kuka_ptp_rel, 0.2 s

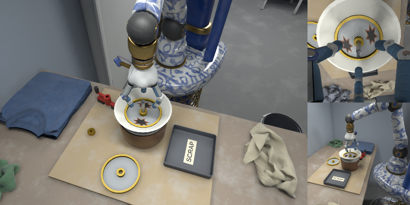R joints -3 12 19 105 -4 63 -133, 445 135 1002, 0 0 -100, -91 41 0, 69, tips 0 -42 147, 37 21 146, -37 21 146. Torso joints 482. Base. Camera 789 416 1507, -53 -37 -76, -60 80 4

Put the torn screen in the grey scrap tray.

PTP_REL {A1 -0.27, A2 1.99, A3 -0.12, A4 2.97, A5 -0.91, A6 -4.83, A7 0.81}
GRIP(48.9)
SET_thumb({thumb_x 0.0, thumb_y 6.6, thumb_z 0.1})
SET_index({index_x -5.0, index_y -2.8, index_z 0.1})
SET_middle({middle_x 4.7, middle_y -2.8, middle_z 0.1})
